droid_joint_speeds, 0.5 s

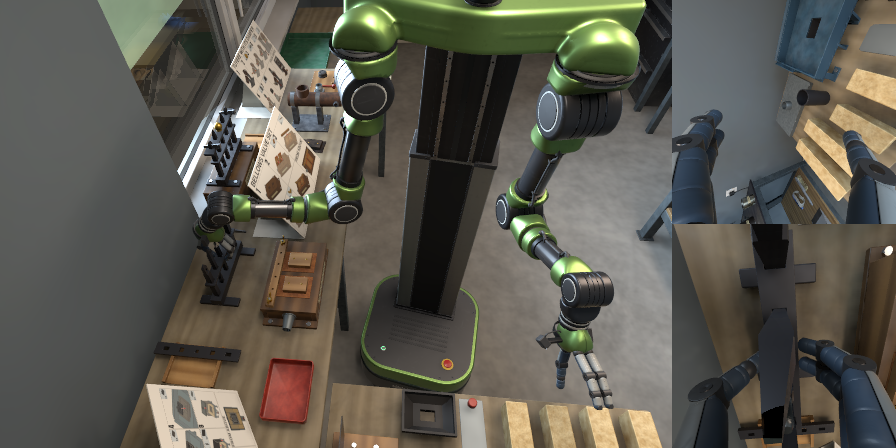R joints 64 4 101 -11 -68 -164, 268 -650 122, -2 2 -100, -18 98 2, 31, tips 0 -25 145, 12 23 147, -12 23 147. L joints 21 -15 131 4 -100 3, 470 358 225, 78 28 -56, -50 -27 -83, 126, tips 0 75 145, 12 -74 147, -12 -74 147. Torso joints 722. Base. Camera 915 0 1214, -60 -23 -77, -29 96 -6

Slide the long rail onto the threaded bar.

[0.00, 0.06, 0.23, 0.02, -0.29, -0.06, 0.60, 0.000, -0.016, 0.000, 0.000, 0.016, 0.000, 0.000, 0.014, 0.000, 0.00, 0.00, 0.00, 0.00, 0.00, 0.00, 0.00, 0.000, 0.000, 0.000, 0.000, 0.000, 0.000, 0.000, 0.000, 0.000, 0.000, 0.000, 0.000, 0.000]
